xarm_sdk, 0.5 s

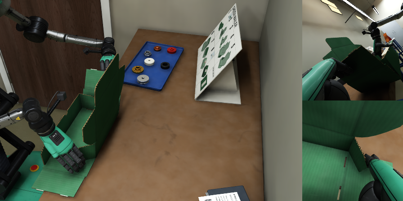R 488 -145 818, -29 32 -90, 87 -29 -39, 96, tips 15 -34 108, 21 129 108, 4 129 109, -12 130 105, -30 124 84. L 513 224 851, 24 -72 -65, -23 60 -76, 78, tips 15 -2 125, 21 -94 127, 4 -95 126, -12 -97 122, -28 -98 106. Base. Camera 952 -808 1656, -18 75 -64, 97 23 0
right.set_servo_cartesian([487.9, -144.9, 818.0, -156.6, -11.2, 66.8])
right.set_gripper_position(850)
right.move_thumb(15.0, -34.3, 108.4)
right.move_index(21.0, 128.7, 108.0)
right.move_middle(4.1, 129.2, 108.9)
right.move_ring(-12.4, 130.1, 105.4)
right.move_little(-30.4, 124.3, 84.4)
left.set_servo_cartesian([513.4, 224.1, 851.4, -130.2, -0.9, -160.6])
left.set_gripper_position(691)
left.move_thumb(14.9, -1.6, 125.2)
left.move_index(20.5, -94.2, 127.4)
left.move_middle(4.5, -95.0, 125.7)
left.move_ring(-12.4, -97.3, 121.6)
left.move_little(-28.0, -97.9, 105.8)
base.move(0.0, 0.0, 0.0)

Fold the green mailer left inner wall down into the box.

right.set_servo_cartesian([488.0, -144.9, 814.9, -156.8, -11.1, 66.8])
right.move_thumb(15.9, -31.4, 110.2)
right.move_index(21.1, 128.5, 108.2)
right.move_middle(4.6, 129.1, 109.4)
right.move_ring(-12.2, 129.3, 105.2)
right.move_little(-30.5, 124.6, 83.7)
left.set_servo_cartesian([516.8, 155.9, 870.2, -118.6, -0.8, -166.7])
left.set_gripper_position(762)
left.move_thumb(14.6, 2.7, 124.7)
left.move_index(21.3, -101.4, 123.3)
left.move_middle(3.5, -96.4, 125.5)
left.move_ring(-12.5, -97.3, 121.5)
left.move_little(-28.1, -97.9, 105.7)
